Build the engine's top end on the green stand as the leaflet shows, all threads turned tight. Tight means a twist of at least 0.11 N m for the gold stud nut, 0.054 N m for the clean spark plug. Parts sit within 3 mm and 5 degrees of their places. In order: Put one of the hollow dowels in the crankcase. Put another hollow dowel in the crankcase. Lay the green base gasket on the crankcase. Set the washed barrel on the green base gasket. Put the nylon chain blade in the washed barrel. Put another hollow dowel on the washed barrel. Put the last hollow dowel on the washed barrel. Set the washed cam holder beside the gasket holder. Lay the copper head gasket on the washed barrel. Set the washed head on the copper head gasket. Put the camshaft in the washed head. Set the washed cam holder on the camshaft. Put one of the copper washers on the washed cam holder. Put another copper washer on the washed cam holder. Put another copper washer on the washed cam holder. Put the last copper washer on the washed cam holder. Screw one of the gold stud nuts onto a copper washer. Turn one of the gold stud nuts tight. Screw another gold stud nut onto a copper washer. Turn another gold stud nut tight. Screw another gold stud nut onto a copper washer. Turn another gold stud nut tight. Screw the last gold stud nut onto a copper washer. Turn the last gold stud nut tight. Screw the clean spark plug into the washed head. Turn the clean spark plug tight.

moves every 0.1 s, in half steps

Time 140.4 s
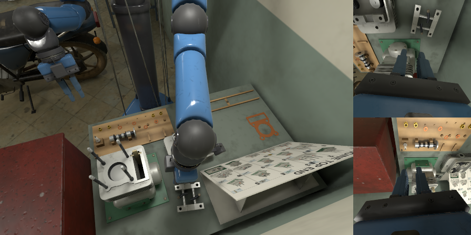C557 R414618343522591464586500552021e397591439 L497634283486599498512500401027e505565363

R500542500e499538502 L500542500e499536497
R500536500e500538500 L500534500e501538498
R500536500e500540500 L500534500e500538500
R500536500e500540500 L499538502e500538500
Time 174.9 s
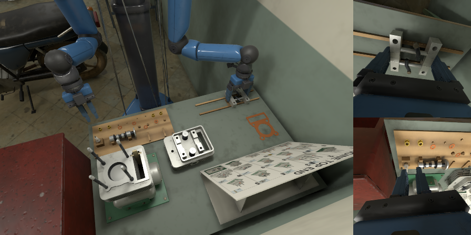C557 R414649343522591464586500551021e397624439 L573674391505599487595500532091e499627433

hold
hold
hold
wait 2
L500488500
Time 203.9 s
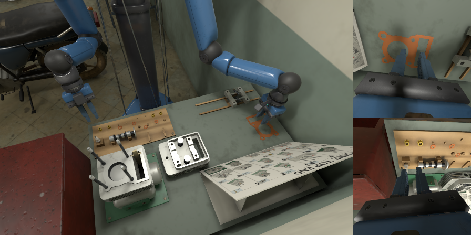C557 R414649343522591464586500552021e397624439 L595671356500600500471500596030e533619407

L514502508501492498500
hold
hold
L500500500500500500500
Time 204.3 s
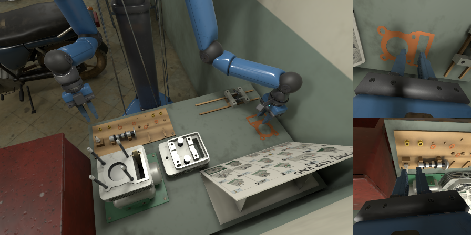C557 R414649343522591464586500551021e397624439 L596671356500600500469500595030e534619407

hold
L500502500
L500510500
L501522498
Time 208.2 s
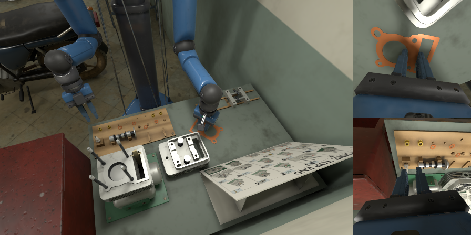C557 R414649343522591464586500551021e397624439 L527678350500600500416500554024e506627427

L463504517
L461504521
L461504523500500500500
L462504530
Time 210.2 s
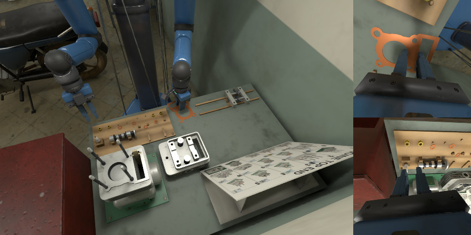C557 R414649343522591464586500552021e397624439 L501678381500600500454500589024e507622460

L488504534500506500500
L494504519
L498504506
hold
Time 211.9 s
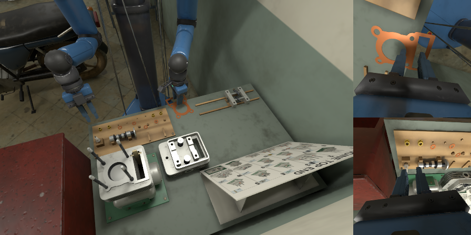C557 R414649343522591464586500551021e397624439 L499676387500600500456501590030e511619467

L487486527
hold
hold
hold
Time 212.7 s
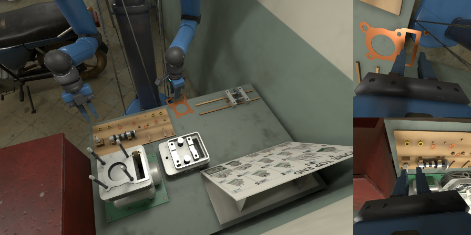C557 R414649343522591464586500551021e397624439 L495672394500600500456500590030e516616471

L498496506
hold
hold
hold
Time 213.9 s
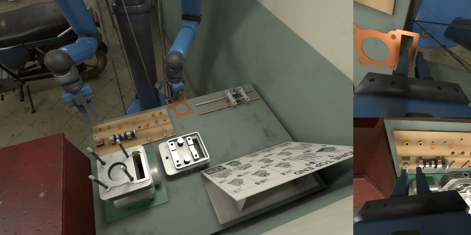C557 R414649343522591464586500551021e397624439 L495679395500600501456499590019e517616471

hold
hold
L500500500500500500481
hold
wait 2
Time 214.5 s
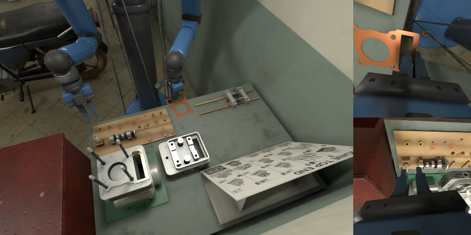C557 R414649343522591464586500551021e397624439 L495679395500600500456500590009e517616471

hold
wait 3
R500496500 L500496500
R500486500e500488500 L500488500e499488502
R500474500e500474500 L500474500e499472502
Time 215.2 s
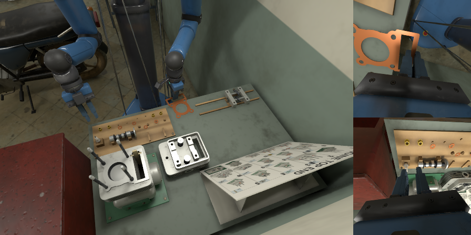C557 R414648343522591464586500551021e397623439 L495678395500600501456499590008e516616471

R500464500e500462500 L500462500e499462502
R500454500e501460498 L499452502e501458503
R500448500e500460496 L500448500e501458503
R500454500e501460498 L500454500e500460500
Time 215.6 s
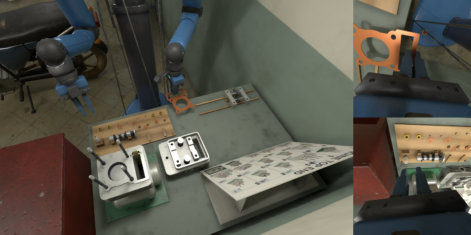C557 R414638343522591464586500552021e397614438 L495668395500600500456499590008e517607471

R500460500e500460500 L500460500e500460500
R500460500e500460500 L500460500e500460500
R500460500e500460500 L500460500e500460500
R500460500e500460500 L500460500e500460500
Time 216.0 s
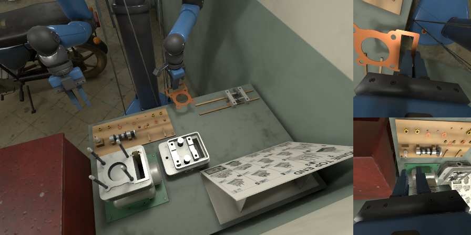C557 R414629343522591464586500552021e397605438 L495659395500600501456499590008e517598471

R500460500e500460500 L500460500e500460500
R500462500e500460500 L500460500e500460500
R498462499e500460500 L500460500e500460500
R500460500e500460500 L500460500e500460500
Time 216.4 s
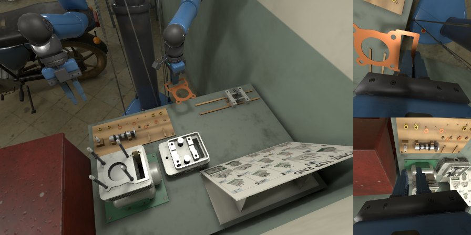C557 R414620343522591464586500551021e397596438 L495650395500600501456499590008e517589471

R500458500e500460500 L500460500e500460500
R500462500e499460502 L500464500e500460500
R500472500e500458506 L500472500e500460500
R500486500e500472506 L500484500e500474500
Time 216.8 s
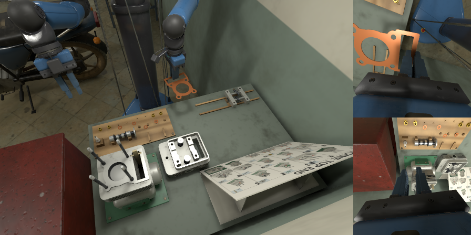C557 R414612343522591464586500551021e397587439 L495642395500600501456499590008e517580471

hold
hold
hold
hold
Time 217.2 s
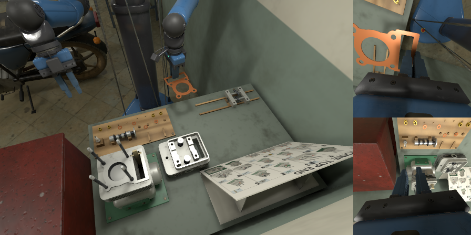C557 R414612343522591464586500551021e397586439 L495642395500600501456499590008e517579471

L493490491500506500500
L486480477500512500500
L478472459501522498500
L471466445501532498500
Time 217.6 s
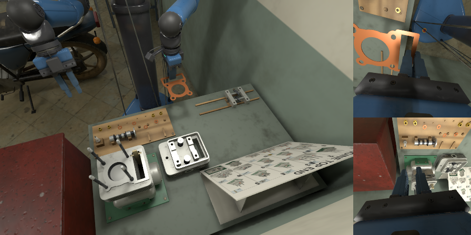C557 R414612343522591464586500551021e397586439 L491637388501600501468500595008e516582465

L470466436499536497500
L471468432495536496500
L474470431493536497500
L474470431493536497500
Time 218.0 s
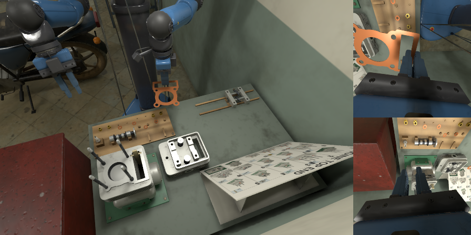C557 R414612343522591464586500551021e397586439 L485630373503600497496503600008e513587450

L477468430492534499500
L478466431489534500500
L480462432488536502500
L480460433488536502500
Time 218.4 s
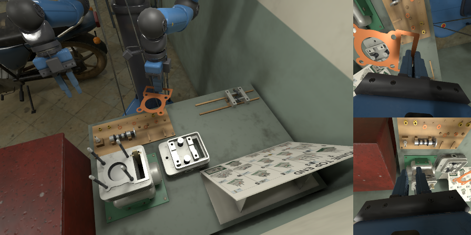C557 R414612343522591464586500551021e397586439 L481622357500599489523511597008e507589436

L480458438488534502500
L482456439490534503500
L484456439490536503500
L485458440490536503500
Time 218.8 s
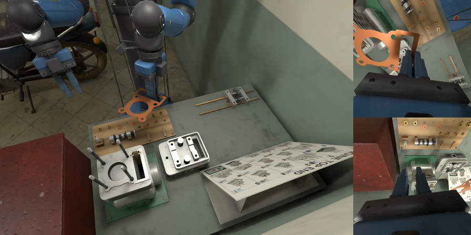C557 R414612343522591464586500551021e397586439 L477613343495598482548518586008e503589424

L487460436493536501500
L487462432493536501500
L488466428496536500500
L488470424499536497500
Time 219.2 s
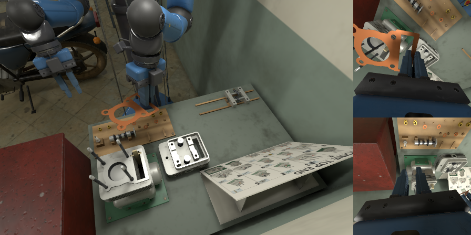C557 R414612343522591464586500551021e397586439 L474605328489598481570521568008e499587409

L489476416500536496500
L490482407503536493500
L493488405506534490500
L493490405509532489500
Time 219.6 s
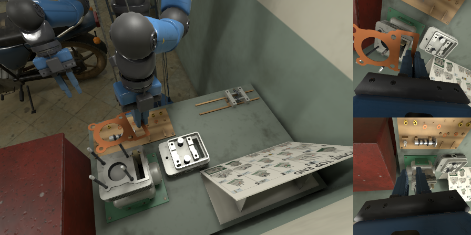C557 R414612343522591464586500551021e397586439 L472602307491599488587514547008e495578388

L495494412512528487500
L497496423514526486500
L498498445512518487500
L500498468506512491500
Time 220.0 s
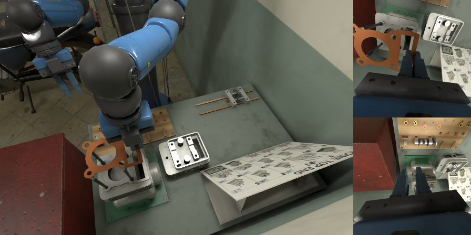C557 R414612343522591464586500551021e397586439 L472601292499600499595501532008e491564369

L501498487502506496500
hold
hold
hold
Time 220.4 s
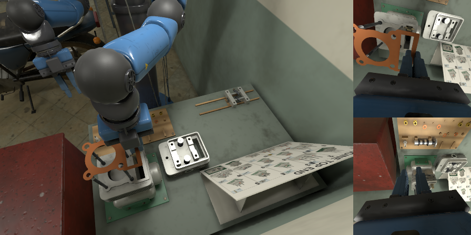C557 R414612343522591464586500551021e397586439 L472601291500600499595500531008e490562367

L499508502502500501500
L499518502503500499500
L500522500
L500524500
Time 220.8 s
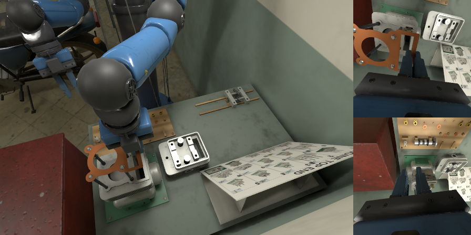C557 R414612343522591464586500551021e397586439 L472605291501600501595499531008e490562367

L500540500
L500558500
L500574500
L500580500
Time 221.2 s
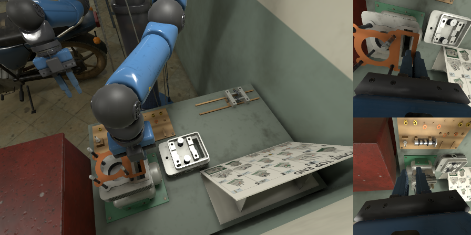C557 R414612343522591464586500551021e397586439 L472619291501600501595499531008e490564368

L500564500
L500544500
L501530503
L501520503
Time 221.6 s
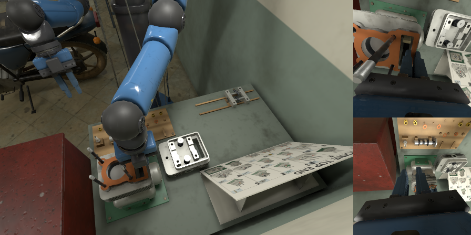C557 R414612343522591464586500551021e397586439 L472629292501600501595499531008e490564369

L502512501
L500506500
L498504499
L496502500
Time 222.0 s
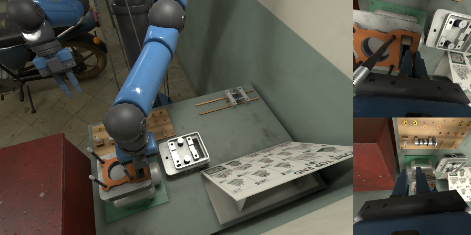C557 R414612343522591464586500551021e397586439 L472631291500600500595500531008e490564369

L496500498
L498500499
L500500500
L499502502
hold
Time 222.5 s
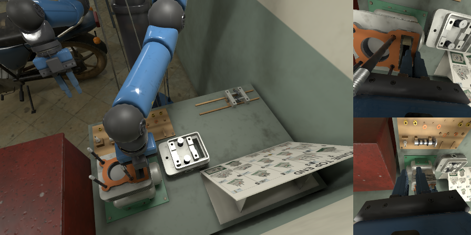C557 R414612343522591464586500551021e397586439 L472631291501600500595499531008e490564368

hold
L500500500
hold
L500498500500500500510
L500498500500500500507
hold
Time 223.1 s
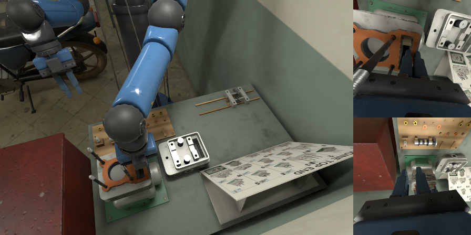C557 R414612343522591464586500551021e397586439 L472631291501600500595499531008e490564368

hold
hold
hold
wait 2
L501488503500500500515
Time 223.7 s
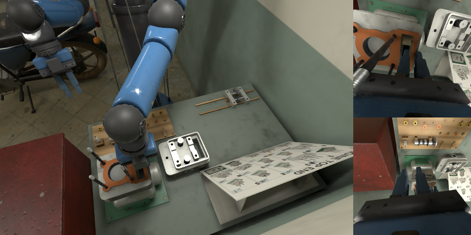C557 R414612343522591464586500551021e397586439 L472631291501600500595499531015e490564368

L507474503
L525472508
L543476515
L554486520
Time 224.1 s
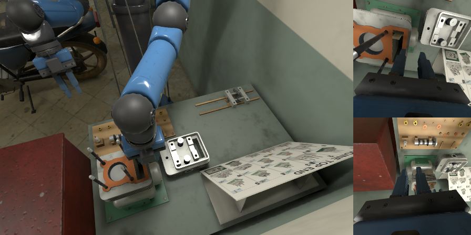C557 R414612343522591464586500552021e397586439 L479625294500600500595499531030e493567371

L559500524
L556522532496500498500
L553540534494500498500
L555552540493500497500
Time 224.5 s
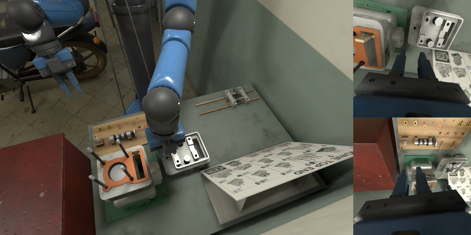C557 R414612343522591464586500552021e397586439 L491631301501600497595500531030e499574380

L557558545493500497500
L560562548492498499500
L561562546492498499500
L559560546493500497500
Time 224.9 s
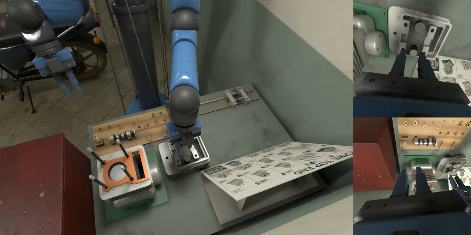C557 R414612343522591464586500552021e397586439 L504645311503600491595500531030e504582395

L553554541493500497500
L539540531493500497500
L525524519
L511512509
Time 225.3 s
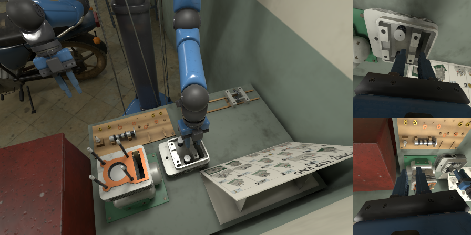C557 R414612343522591464586500551021e397586439 L512653317504599487595500531030e506586404

L503504503
hold
hold
L500508500
L500520500
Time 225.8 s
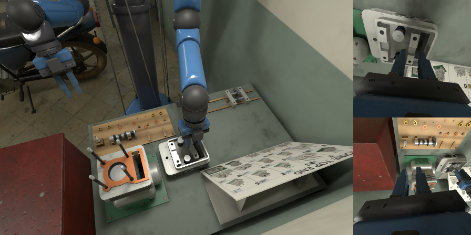C557 R414612343522591464586500551021e397586439 L512654318504599487595500531030e506586404

L500532500
L501538498
L501534498
L501526498
